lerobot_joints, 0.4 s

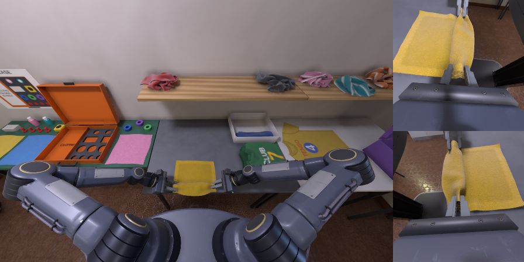R joints 51 60 32 126 -10 14 -111, 314 -94 27, 0 75 -66, 100 1 0, 8. L joints 61 61 37 126 -27 19 -98, 309 121 25, 1 -75 -66, -100 -1 0, 28. Torso joints 521. Base. Head 0 48. Camera 51 0 773, 67 0 -74, 0 -100 0
{"right_j1.pos": 51.1, "right_j2.pos": 59.9, "right_j3.pos": 31.5, "right_j4.pos": 126.2, "right_j5.pos": -9.9, "right_j6.pos": 14.0, "right_j7.pos": -110.8, "right_grip.pos": 7, "left_j1.pos": 60.7, "left_j2.pos": 60.9, "left_j3.pos": 36.8, "left_j4.pos": 126.0, "left_j5.pos": -26.6, "left_j6.pos": 18.8, "left_j7.pos": -98.1, "left_grip.pos": 25, "t1.pos": 521.1, "forward.pos": 0.0, "left.pos": 0.0, "turn_left.pos": 0.0, "pan.pos": 0.1, "tilt.pos": 47.9}

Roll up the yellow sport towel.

{"right_j1.pos": 50.9, "right_j2.pos": 59.9, "right_j3.pos": 31.3, "right_j4.pos": 126.2, "right_j5.pos": -10.0, "right_j6.pos": 13.7, "right_j7.pos": -110.7, "right_grip.pos": 4, "left_j1.pos": 60.7, "left_j2.pos": 60.9, "left_j3.pos": 36.9, "left_j4.pos": 125.9, "left_j5.pos": -26.6, "left_j6.pos": 19.0, "left_j7.pos": -98.1, "left_grip.pos": 15, "t1.pos": 520.9, "forward.pos": 0.0, "left.pos": 0.2, "turn_left.pos": 0.0, "pan.pos": 0.3, "tilt.pos": 47.9}
